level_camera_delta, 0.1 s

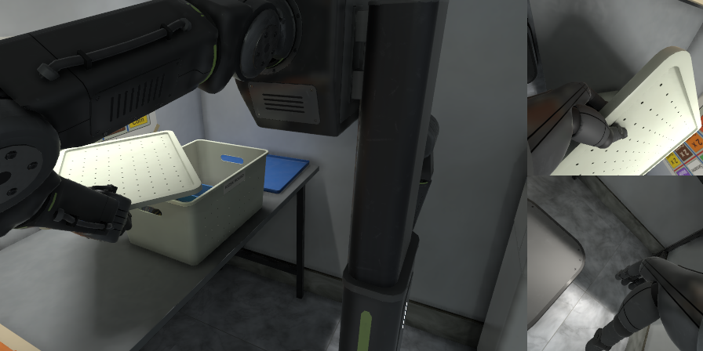R 291 745 851, 18 98 -10, -85 21 48, 81, tips 13 -10 103, 18 89 104, 3 90 105, -11 90 102, -24 88 86. L -328 329 620, -37 -13 92, 8 -99 -11, 0, tips 13 -34 104, 17 -44 106, 3 -43 105, -10 -42 102, -23 -41 91. Base. Camera 1317, -1 41 91, 100 3 0

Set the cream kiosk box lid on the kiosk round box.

R500500500500500500500t500500500i500500500m500500500r500500500l500500500 L491499547499527501500t503471485i499520490m501505498r501507496l499500500 B500500500
